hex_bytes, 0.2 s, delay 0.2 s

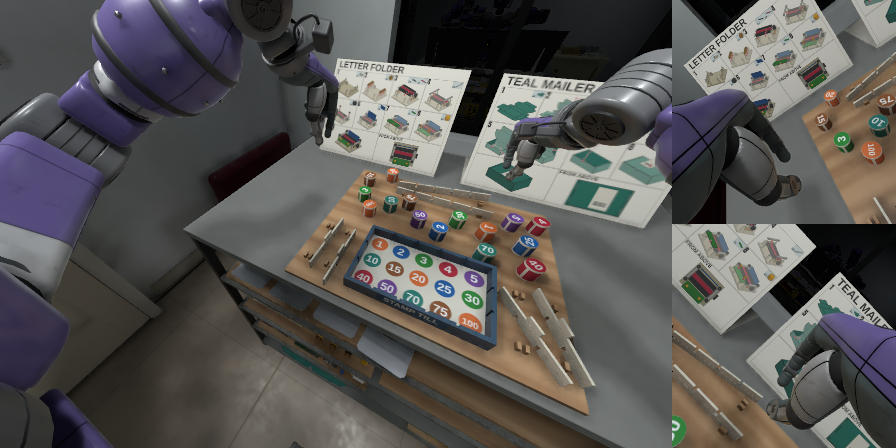R 357 241 407, 16 97 20, 20 -23 95, 8, tips 15 30 124, 16 63 125, 6 43 75, -10 40 66. L -24 180 428, 1 100 3, -45 3 -89, 8, tips 15 -30 124, 16 -63 125, 6 -43 74, -10 -40 66. Base. Camera 399, 0 70 71, 100 0 0

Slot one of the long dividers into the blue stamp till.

7EC79C8368BF8458E6EAE800800800800800800800800800800800800800800800800800800EAD800800800800800800800800800800800800800800800
